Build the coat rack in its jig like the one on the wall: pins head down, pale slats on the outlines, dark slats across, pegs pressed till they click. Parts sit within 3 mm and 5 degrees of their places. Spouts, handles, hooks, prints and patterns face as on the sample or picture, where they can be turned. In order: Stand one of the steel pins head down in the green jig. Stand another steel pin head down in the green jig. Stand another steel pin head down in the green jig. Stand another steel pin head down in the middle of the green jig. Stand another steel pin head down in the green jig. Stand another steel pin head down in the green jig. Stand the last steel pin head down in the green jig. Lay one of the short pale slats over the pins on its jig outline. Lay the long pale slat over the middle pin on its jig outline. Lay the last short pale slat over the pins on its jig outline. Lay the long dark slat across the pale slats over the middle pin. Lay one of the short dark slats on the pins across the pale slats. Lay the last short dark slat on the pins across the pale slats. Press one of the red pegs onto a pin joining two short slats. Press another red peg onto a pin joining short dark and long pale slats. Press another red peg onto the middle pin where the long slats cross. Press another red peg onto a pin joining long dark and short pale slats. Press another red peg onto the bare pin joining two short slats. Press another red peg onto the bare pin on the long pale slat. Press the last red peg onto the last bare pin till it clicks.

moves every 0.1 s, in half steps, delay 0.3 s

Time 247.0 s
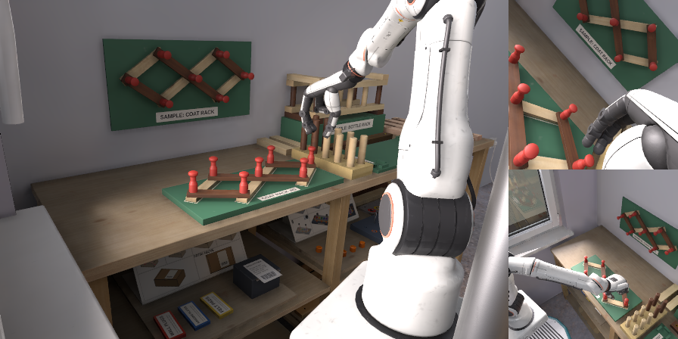C520 R551570534502599515427492568034t521539677i534594678m509594678r486557594l470555584e571482406

R497500496
R497500496
hold
hold
hold
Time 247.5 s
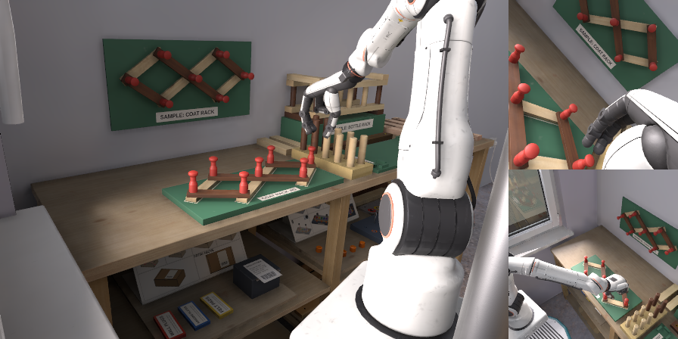C520 R551570534503599515427491568034t521539677i534594678m509594678r486557594l470555584e571482406

hold
hold
hold
hold
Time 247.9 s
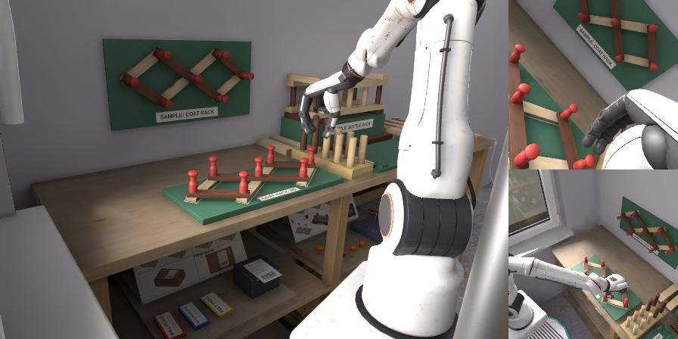C520 R551571534503599515427491568034t521539677i534594678m509594678r486557594l470555584e571482406

hold
hold
hold
hold
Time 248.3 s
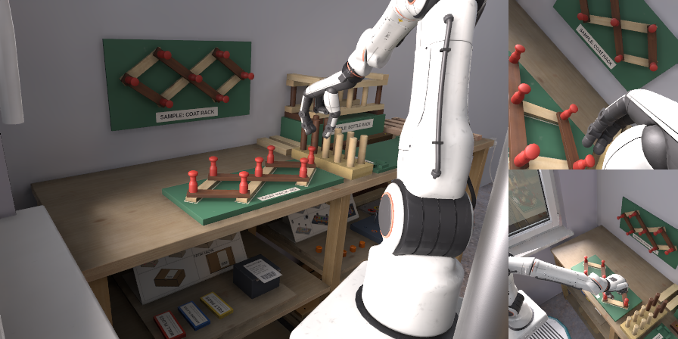C520 R551571534503599515427491568034t521539677i534594678m509594678r486557594l470555584e571482406

done
